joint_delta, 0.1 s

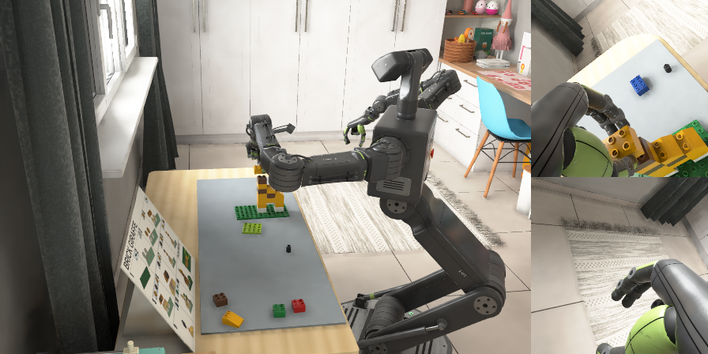R joints 52 119 -77 114 88 -27 17, 301 -558 89, 0 2 -100, 97 -24 -1, 50, tips 15 14 124, 24 79 125, 6 79 126, -10 40 66, -21 39 60. L joints 91 47 -82 104 98 -61 -3, 478 100 187, -4 -3 -100, -50 87 -1, 26, tips 15 -27 124, 23 -68 125, 6 -68 125, -10 -43 56, -22 -42 51. Torso joints 304. Base. Camera -180 1697 911, 34 -85 -40, -92 -38 1

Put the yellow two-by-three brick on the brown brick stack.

R500500500501500500500499t500500500i500500500m500500500r500500500l500500500 L491495496499487513504485t502473490i499513496m500514494r500500500l501501501 B500500500
